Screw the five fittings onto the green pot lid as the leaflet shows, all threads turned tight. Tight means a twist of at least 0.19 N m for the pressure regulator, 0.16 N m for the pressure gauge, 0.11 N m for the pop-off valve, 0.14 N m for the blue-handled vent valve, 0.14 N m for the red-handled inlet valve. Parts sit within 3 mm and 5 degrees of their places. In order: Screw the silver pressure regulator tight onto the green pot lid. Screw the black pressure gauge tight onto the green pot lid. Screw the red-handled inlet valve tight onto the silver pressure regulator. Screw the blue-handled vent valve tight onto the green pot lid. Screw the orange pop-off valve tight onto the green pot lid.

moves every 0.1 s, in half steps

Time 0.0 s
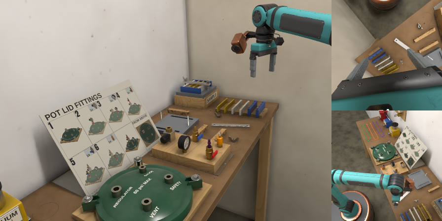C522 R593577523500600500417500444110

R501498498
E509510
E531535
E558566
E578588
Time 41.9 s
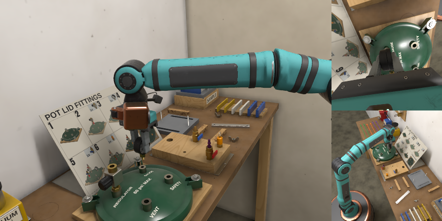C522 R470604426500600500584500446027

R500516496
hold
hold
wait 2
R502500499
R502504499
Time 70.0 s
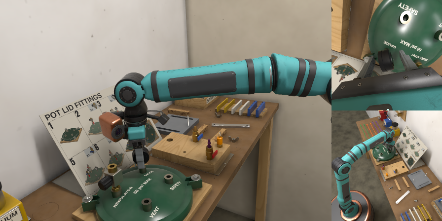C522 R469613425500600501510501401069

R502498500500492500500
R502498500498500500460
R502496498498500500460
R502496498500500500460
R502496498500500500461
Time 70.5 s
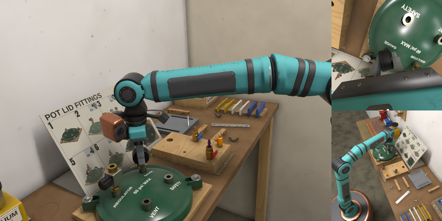C522 R469613425500600500514500401027

hold
hold
R502496500500516500500
R502498500500556500500
R502498500500594500500
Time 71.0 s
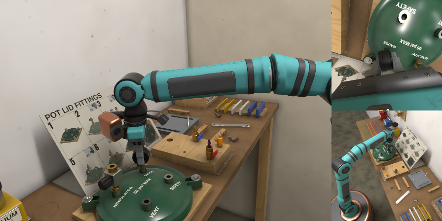C522 R469613425500600500495500400027

R502498500500616500500
R502498500500622500500
R503498501500624500500
R503498501500624500500
R503498500500624500500
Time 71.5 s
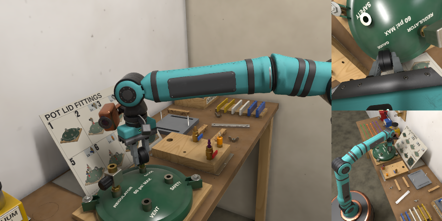C522 R469613425500600500416500445027

R503498500500624500500
R502498501500624500500
R504498501500618500500
R504498500500606500500
R504498502500588500500
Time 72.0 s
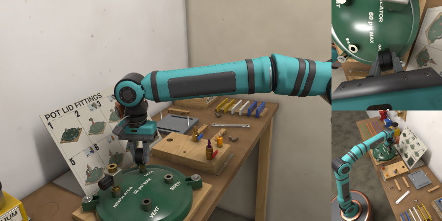C522 R469613425500600500403500524027

R504498501500568500500
R504498500500548500500
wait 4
R503496501500500500500
hold
hold
hold
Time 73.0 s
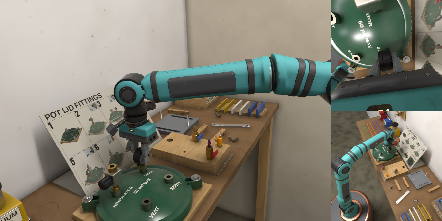C522 R469613425500600500416500554027

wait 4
R503496501500500500540
R503496501500500500540
R502498499500500500540
R503498498500500500520
hold
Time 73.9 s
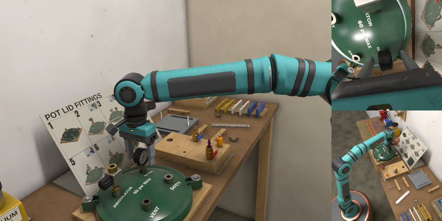C522 R469613425500600500416500554073

hold
R503496501500498500500
R503486501500482500500
R503472501500460500500
R503444501500424500500
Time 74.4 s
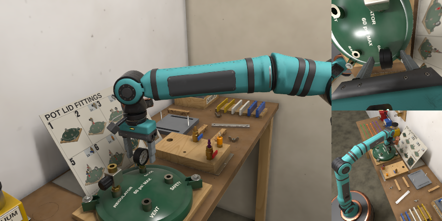C522 R469610425500600500409500541073

R507420501500396500500
R529420510500380500500
R558434520500378500471
R588462529500378502500
R605484534500378502500
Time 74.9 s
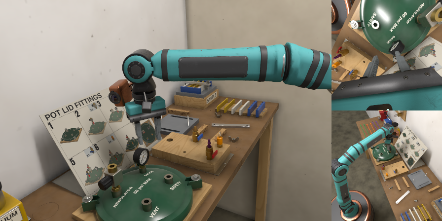C522 R479597429500600500412500453044

R612502538500378500500
R612508538500378500500
R611510539500378500500
R610508536500380500500
R609508535500382500500
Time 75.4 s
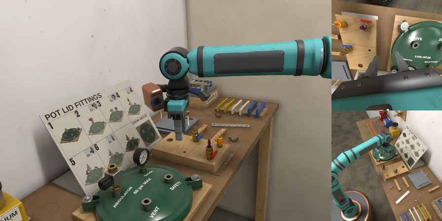C522 R504599437500600500486500401044

R608508535500382500500
R603510535500382498500
R590518531500382498500
R572524524501384498500
R547528515500404500500
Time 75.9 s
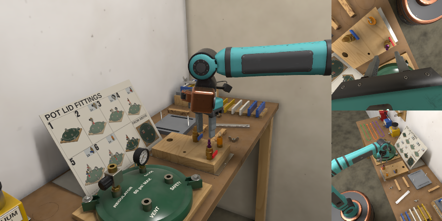C522 R523604444500600500569500427044

R525524508500430500500
R510514502501462499500
hold
R502500499500496500500
R502498499
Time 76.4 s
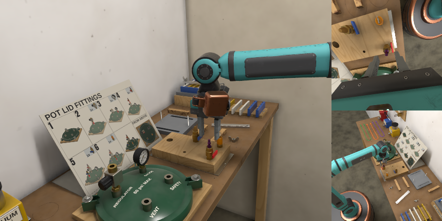C522 R525606445500600500584500446044

R502498499500500500500
hold
hold
R503508501
R503526501
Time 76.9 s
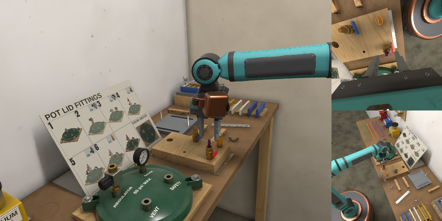C522 R525607445500600500584500446044

R503546501
R502556499
R503550498
R503536498
R503520501
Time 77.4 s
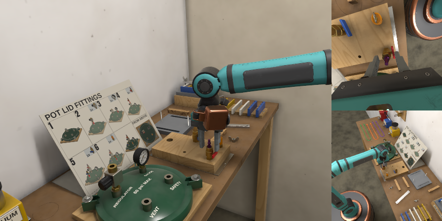C522 R525617445500600500584500446044

R503508501
hold
R503498498500500500460
R503496498500500500460
R502498499500500500460
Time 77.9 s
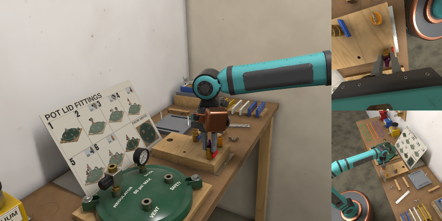C522 R525619445500600500584500446021

R503498501500500500479
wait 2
R502496499
R502486499
R502474499
R497450495
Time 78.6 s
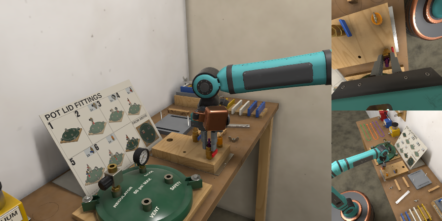C522 R525617445500600500584500446021

R486430490
R460418474
R435420457
R413430443
R404440438
